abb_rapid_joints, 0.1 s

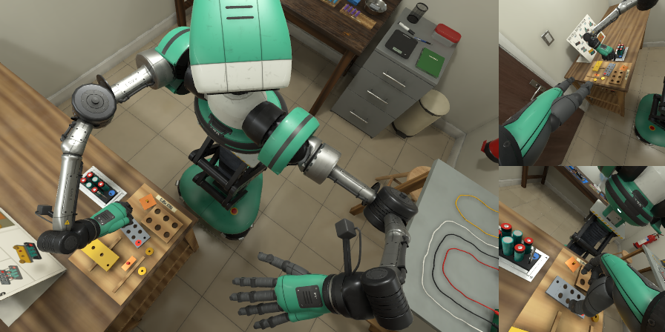R joints 106 5 -118 50 -41 106 39, 494 -56 953, -1 0 -100, -100 -1 1, 38, tips 15 10 125, 15 83 125, 6 44 74, -10 40 66, -22 39 59. L joints 51 96 -7 102 124 -99 -12, 342 388 1222, -17 -9 -98, -79 61 8, 49, tips 69 -87 87, 34 -146 93, 6 -157 98, -23 -147 95, -49 -123 82. Torso joints 260. Base. Camera 439 268 1798, -39 -15 -91, -62 77 14
T_ROB_R: MoveAbsJ [105.6,5.3,-118.4,49.7,-41.3,105.7,38.7], vmax, fine, tool0;
T_ROB_R: g_MoveTo 38.3;
T_ROB_R: Set_thumb [15.1,10.3,124.5];
T_ROB_R: Set_index [15.1,83.3,125.4];
T_ROB_R: Set_middle [5.8,43.8,74.1];
T_ROB_R: Set_ring [-9.7,40.3,65.8];
T_ROB_R: Set_little [-21.6,39.4,59.0];
T_ROB_L: MoveAbsJ [51.5,95.7,-6.8,101.5,124.3,-98.8,-12.2], vmax, fine, tool0;
T_ROB_L: g_MoveTo 48.9;
T_ROB_L: Set_thumb [69.0,-87.5,86.7];
T_ROB_L: Set_index [33.9,-145.9,93.4];
T_ROB_L: Set_middle [5.7,-156.8,97.7];
T_ROB_L: Set_ring [-23.0,-146.8,95.1];
T_ROB_L: Set_little [-49.0,-123.5,81.9];
Set_torso [260.5];
Set_base [0.0,0.0,0.0];

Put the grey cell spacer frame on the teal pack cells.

T_ROB_R: MoveAbsJ [101.6,4.5,-118.7,47.7,-41.3,101.1,41.4], vmax, fine, tool0;
T_ROB_R: g_MoveTo 38.4;
T_ROB_R: Set_thumb [15.2,10.1,124.5];
T_ROB_R: Set_index [15.1,83.5,125.5];
T_ROB_R: Set_middle [5.7,43.9,74.1];
T_ROB_R: Set_little [-21.3,39.4,58.7];
T_ROB_L: MoveAbsJ [51.7,95.9,-7.1,101.5,124.5,-98.6,-12.3], vmax, fine, tool0;
T_ROB_L: g_MoveTo 49.4;
T_ROB_L: Set_thumb [68.8,-88.2,86.8];
T_ROB_L: Set_middle [5.1,-156.9,97.6];
T_ROB_L: Set_ring [-22.7,-147.9,93.1];
T_ROB_L: Set_little [-48.2,-124.0,82.7];
Set_base [0.0,0.1,0.0];
